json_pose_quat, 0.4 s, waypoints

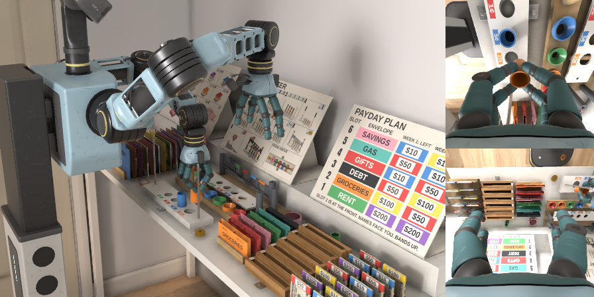R 385 -338 368, 0 0 -100, 0 100 0, 112, tips 19 -66 131, 19 66 131, -19 66 131, -19 -66 131. L 370 -39 101, 1 0 -100, 100 -3 1, 4, tips 19 10 130, 19 -10 130, -19 -10 129, -19 10 130. Base. Camera -394 -1441 788, 49 80 -34, 85 -52 0
{"right": {"position": [0.385, -0.338, 0.368], "rotation": [0.001, 0.000, -1.000, -0.001], "gripper": 0.112, "thumb": [0.019, -0.066, 0.131], "index": [0.019, 0.066, 0.131], "middle": [-0.019, 0.066, 0.131], "ring": [-0.019, -0.066, 0.131]}, "left": {"position": [0.370, -0.039, 0.101], "rotation": [0.006, 0.719, 0.695, 0.004], "gripper": 0.004, "thumb": [0.019, 0.010, 0.130], "index": [0.019, -0.010, 0.130], "middle": [-0.019, -0.010, 0.129], "ring": [-0.019, 0.010, 0.130]}, "base": [0.000, 0.000, 0.000]}

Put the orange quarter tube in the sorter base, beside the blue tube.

{"right": {"rotation": [0.000, 0.000, -1.000, -0.001]}, "left": {"position": [0.351, -0.031, 0.080], "rotation": [-0.002, 0.708, 0.706, 0.003], "gripper": 0.000, "thumb": [0.019, 0.002, 0.127], "index": [0.019, 0.003, 0.124], "middle": [-0.019, 0.002, 0.124], "ring": [-0.019, -0.003, 0.124]}}
